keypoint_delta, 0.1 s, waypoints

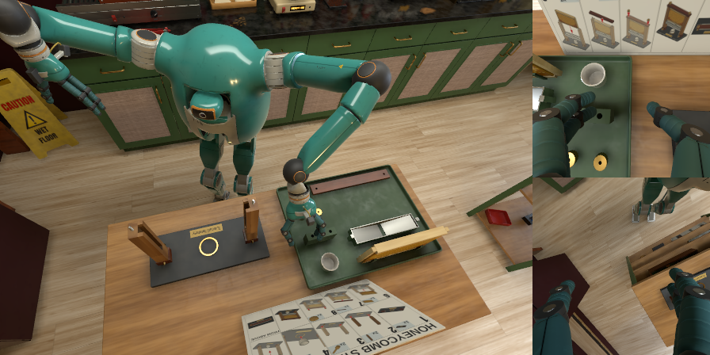R -511 535 557, 0 100 0, 98 0 -19, 126, tips 0 -75 146, 12 74 147, -12 74 147. L 164 776 263, 22 84 -50, -96 9 -26, 70, tips 0 45 145, 12 -43 146, -12 -42 146. Base. Camera 1742, 5 85 53, 100 -6 0

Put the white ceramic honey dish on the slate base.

R500500500499500500499500500i500500500m500500500 L530498469486509518495514519t500501500i500499500m500500500 B500500500
